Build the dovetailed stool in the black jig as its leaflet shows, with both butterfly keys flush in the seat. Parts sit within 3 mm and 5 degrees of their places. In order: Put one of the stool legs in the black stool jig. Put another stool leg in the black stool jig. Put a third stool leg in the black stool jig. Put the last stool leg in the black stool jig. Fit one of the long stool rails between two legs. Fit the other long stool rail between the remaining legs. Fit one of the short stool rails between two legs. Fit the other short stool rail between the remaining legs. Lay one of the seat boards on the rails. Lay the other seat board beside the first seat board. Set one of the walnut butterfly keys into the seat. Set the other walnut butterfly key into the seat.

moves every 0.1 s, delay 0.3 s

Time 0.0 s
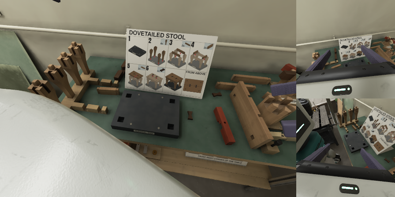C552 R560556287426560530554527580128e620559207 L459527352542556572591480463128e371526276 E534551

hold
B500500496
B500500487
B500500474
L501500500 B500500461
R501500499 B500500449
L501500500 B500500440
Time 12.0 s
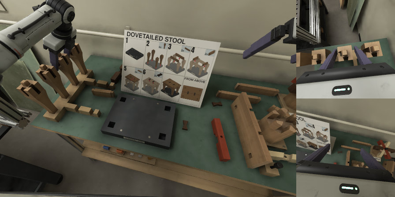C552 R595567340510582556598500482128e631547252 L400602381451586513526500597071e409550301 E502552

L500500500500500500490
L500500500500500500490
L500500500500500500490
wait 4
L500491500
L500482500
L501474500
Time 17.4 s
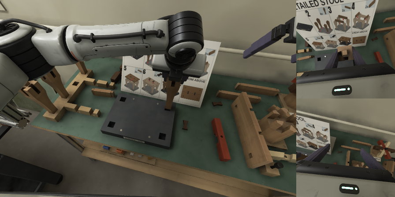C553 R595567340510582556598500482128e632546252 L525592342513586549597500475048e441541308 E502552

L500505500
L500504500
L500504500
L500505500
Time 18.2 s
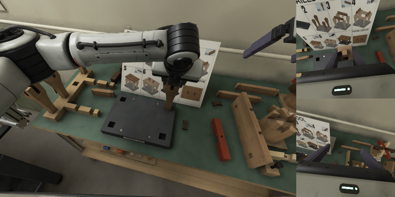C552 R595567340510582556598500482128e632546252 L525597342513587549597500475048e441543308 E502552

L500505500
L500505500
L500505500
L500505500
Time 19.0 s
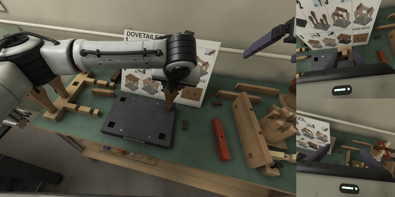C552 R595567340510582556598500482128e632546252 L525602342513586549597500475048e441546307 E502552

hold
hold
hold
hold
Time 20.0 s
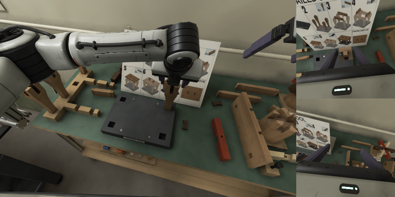C552 R595567340510582556598500482128e632546252 L524594342513586549597500475066e441543308 E502552

Re500498500 L436490499500480500500e461496496
L433499498499477500500e461496493
L432502498499475501500e461488490
L432500498500474501500e462478487
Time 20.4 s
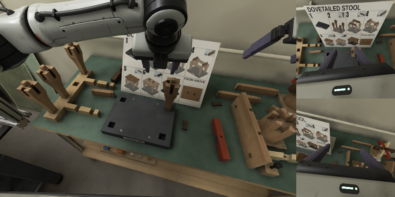C552 R595568340510582557598500482128e632547251 L508581342505586551600499491072e432535307 E502552

L432501497499475501500e462479484
L432501496499475501500e464483482
L432501496499475501500e465486480
L433501496499475500500e465487477
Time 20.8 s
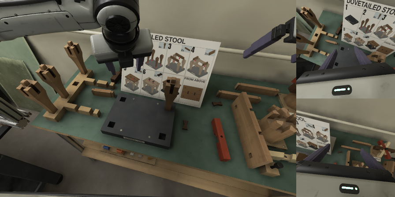C553 R595567340510582557598500482128e632546251 L482579342489586550597499523072e415529303 E502552

L433501496499475500500e467494477
L434500496500475501500e470500478
L434500496500475501500e473495476
L435500495500475501500e475497476
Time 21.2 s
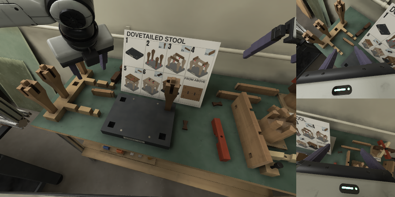C552 R595567340510582557598500482128e632546251 L449580340471587540580499560072e398522294 E502552

L435499495500475500500e477503477
L435500495499476500500e479506478
L436501496500480501500e480506477
L441503496500485501500
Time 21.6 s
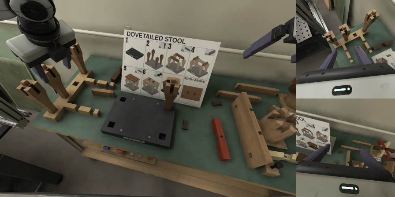C552 R595567340510582557598500482128e632546251 L420580339458587526552499585072e385521284 E502552

L455507497500491501500
L471510499
L486508500
hold
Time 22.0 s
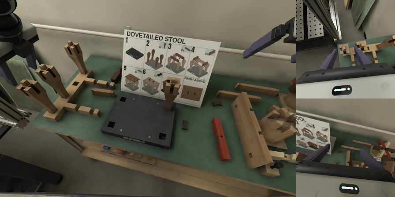C552 R595567340510582557598500482128e632546251 L396580337453587514529500596072e376524274 E502552

hold
hold
hold
L501509501
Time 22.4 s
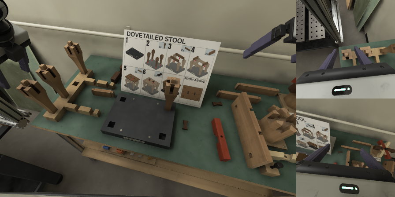C552 R595567340510582556598500482128e632546252 L388583337452587513526500597072e373527270 E502552

L501518501
L501525500
L500528500
L500527500
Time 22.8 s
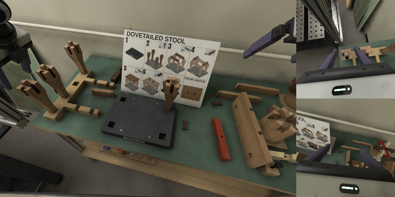C552 R595567340510582557598500482128e632546252 L389586337452587513526500597072e373527270 E502552

L500523500
L500518500
L500513500
L501507500
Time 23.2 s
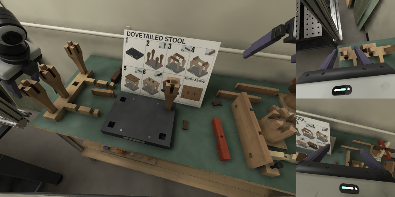C552 R595567340510582556598500482128e632546252 L389597337451586513526500597072e373531271 E502552

hold
L500500500
L500500500500500500460
L500500500500499500460
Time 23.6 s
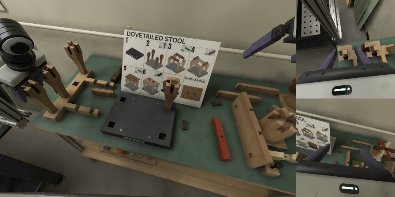C552 R595567340510582556598500482128e632546252 L389602337452587513526500597072e374533272 E502552

L500500500500500500460
L500499500500500500460
L500499500500500500490
L500499500500500500490
L500499501500500500490
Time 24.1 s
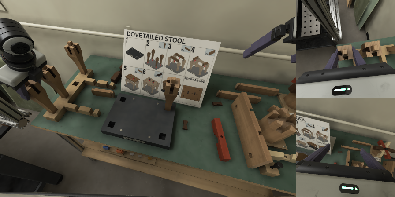C552 R595567340510582556598500482128e632546252 L389602337451587513525500597049e374533272 E502552

hold
L500500500
hold
hold
hold
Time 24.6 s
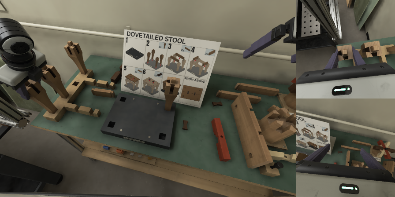C552 R595567340510582556598500482128e632546251 L389602337452587513525500597048e374533272 E502552

hold
L500491500
L500482500e499491497
L501476500
L503472500
L513465499
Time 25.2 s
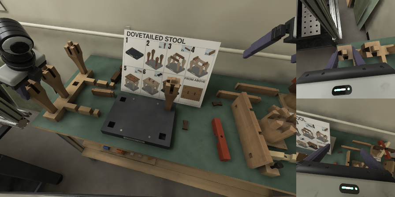C553 R595567340510582556598500482128e632546251 L389602337452587513526500597048e374533272 E502552

L527461497
L544471495
L557485495e526476527
L562493496e536463529
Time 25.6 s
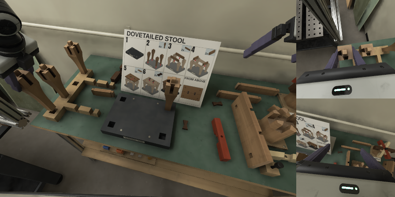C553 R595566340510582556598500482128e632546252 L391588337452587513526500597048e374528272 E502552

L563494497e543461528
L563495502e548467527
L562496509e552478527
L560495517e553490527
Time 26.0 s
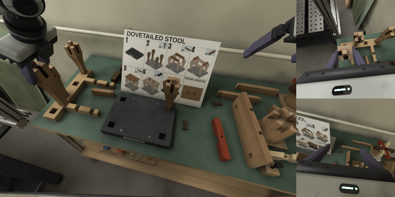C553 R595567340510582556598500482128e632546252 L414580335451586513526500597048e386517282 E502552

L558496524e554498525
L556497530e556503522
L552501533e556508518
L541511528
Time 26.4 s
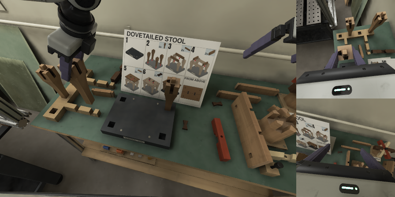C553 R595567340510582556598500482128e632546252 L440578338451586512525501597048e408507294 E502552

L529521521
L514523512
L504518505
L500510502
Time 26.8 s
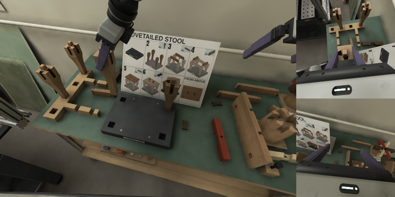C553 R595567340510582556598500482128e631546251 L463579350451587511525501597048e432511302 E502552

hold
hold
hold
hold
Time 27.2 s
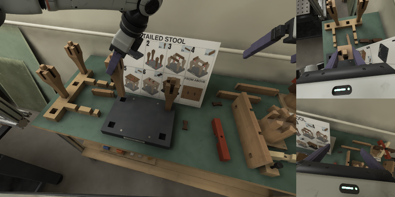C553 R595567340510582556598500482128e632546251 L467587353451587513526500597048e437516304 E502552

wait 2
L500501500
L500502500
L500504500
L500504499
L500504499
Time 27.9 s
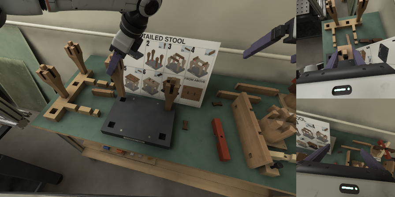C552 R595567340510582556598500482128e632546251 L467588353452587513526500597048e437516304 E502552

L500504500
L500505500
L500504500
L500504499
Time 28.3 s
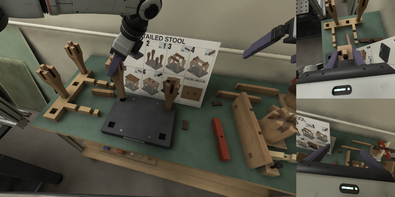C552 R595567340510582556598500482128e632546251 L467590353452587513526500597048e437517305 E502552

L501504499
L500505500
L500505500
L500504500
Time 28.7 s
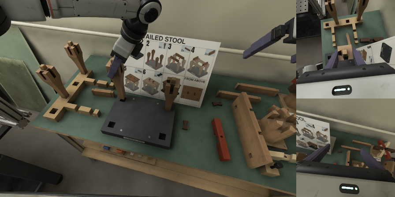C552 R595567340510582556598500482128e632546251 L467592353452587513526500597048e437518305 E502552

L501504500
L501504500
L500504500
L500504499
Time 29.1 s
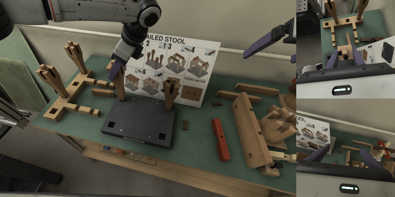C553 R595567340510582556598500482128e632546251 L467594353451587513526500597048e437520305 E502552

L500505499
L500505500e502500500
L500505500e503499500
L500504500
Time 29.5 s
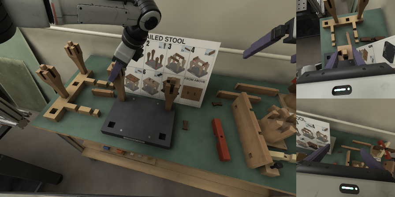C553 R595567340510582556598500482128e632546251 L467596353451586513526500597048e437521306 E502552

L500504500
L500505500
L500505500
L500505500
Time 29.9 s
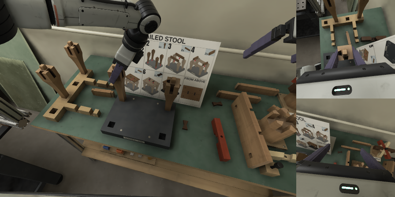C552 R595567340510582556598500482128e632546251 L467598353452587513526500597048e438521306 E502552

L500504500
L500504500
L501505500
L500504500500500500518
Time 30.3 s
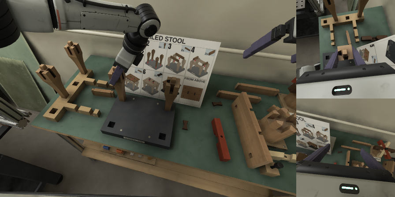C553 R595567340510582556598500482128e632546251 L467600353452587513525500597048e438522306 E502552

hold
hold
hold
hold
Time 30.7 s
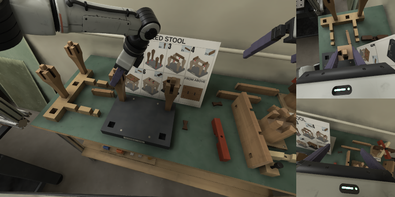C553 R595567340510582556598500482128e632546251 L467602353451587513526500597048e438523306 E502552

hold
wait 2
L500488500
L500475500
L500464500
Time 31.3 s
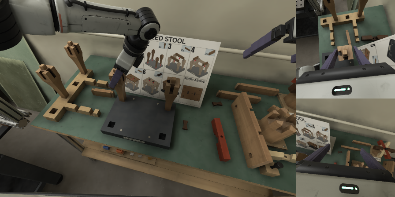C552 R595567340510582556598500482128e632546252 L467602353452587513526500597066e438523306 E502552

L500460500502500501506
L497461503511499504500e497475492
L492465507520499506500e495472490
L485470512526502506500e485473488
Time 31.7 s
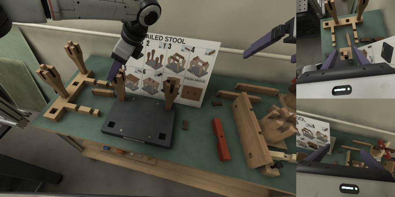C552 R595567340510582556598500482128e632546252 L467590353452586513526500597066e437519305 E502552

L477474516528506505500
L472479520527510501500
L470483522525514496500
L473488521523517491500
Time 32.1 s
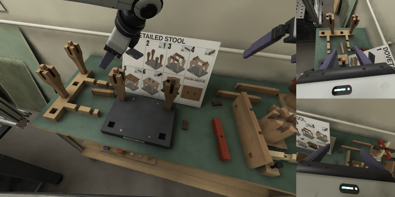C552 R595567340510582556598500482128e631546252 L463577356446577535527476593072e433508301 E502552

L478491519520519488500
L485494516517519485500
L492495514515520483500
L499496513513521482500e442539464
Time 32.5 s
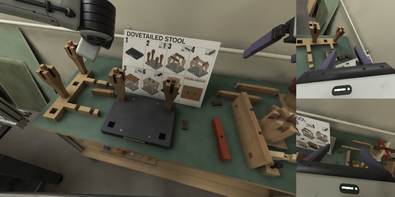C552 R595567340510582557598500482128e632546251 L451570365461558571540441570072e411503293 E502552

L503496512512521481500e451544464
L505496512511522482500e462539465
L507495512510524483500e473531469
L505497514506526485500
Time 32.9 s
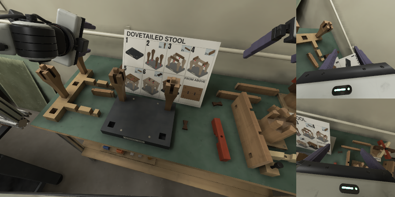C552 R595567340510582557598500482128e632546251 L448567372504543590537416539072e384515280 E502552

L500499515502527489500
L491500513498521496500
L484501511494514502500
L481499510493511505500e514464510
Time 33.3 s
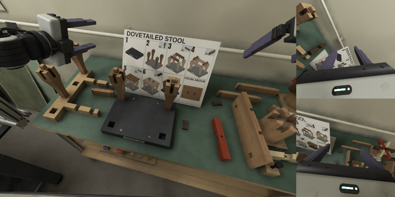C552 R595567340510582557598500482128e632546252 L450566378545528585525405518072e371528267 E502552

L477501509491509507500e514472510
L471505504487506510500e512477507
L466505500484502514500e511479505
L462506495482499517500e510481503
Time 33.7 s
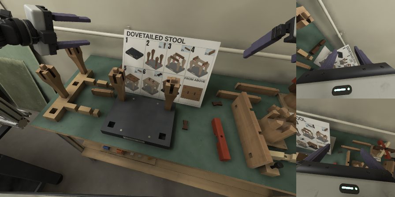C552 R595567340510582557598500482128e631546252 L443566382561536571532407519072e374519268 E502552

L458506489480495520500e510482502
L458507484480491521500e511481501
L460506480481488521500e511481501
L464506477482486521500e511483502
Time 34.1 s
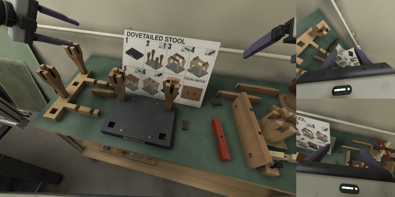C552 R595567340510582557598500482128e632546251 L428569381552564557551423539072e378511270 E502552

L467506475484484522500e512484503
L471508474485482522500e514486506
L474510476487481521500e515489510
L479513479490481520500e517493514
